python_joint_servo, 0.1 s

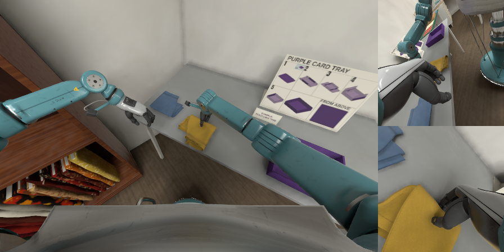R joints 55 6 -59 58 25 -81 74, 553 -82 19, -26 15 -95, 83 -47 -30, 19, tips 15 27 124, 21 61 125, 4 61 125. L joints 70 53 -75 94 -73 64 120, 452 202 153, 0 0 -100, 3 100 0, 35, tips 15 -22 125, 21 -72 126, 4 -72 125. Torso joints 356. Base. Head 0 55. Camera 124 0 601, 57 0 -82, 0 -100 0
right.servo_j([0.959, 0.103, -1.035, 1.018, 0.440, -1.419, 1.295])
right.gripper.move(0.019)
right.move_thumb(0.015, 0.027, 0.124)
right.move_index(0.021, 0.061, 0.125)
right.move_middle(0.004, 0.061, 0.125)
left.servo_j([1.228, 0.922, -1.316, 1.646, -1.281, 1.124, 2.090])
left.gripper.move(0.035)
left.move_thumb(0.015, -0.022, 0.125)
left.move_index(0.021, -0.072, 0.126)
left.move_middle(0.004, -0.072, 0.125)
torso.move(0.356)
base.move(0.000, 0.000, 0.000)
head.move(0.000, 0.961)

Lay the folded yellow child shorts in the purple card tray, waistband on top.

right.servo_j([0.961, 0.101, -1.026, 1.007, 0.459, -1.420, 1.281])
right.gripper.move(0.000)
right.move_thumb(0.015, 0.030, 0.124)
right.move_index(0.021, 0.056, 0.125)
right.move_middle(0.004, 0.056, 0.125)
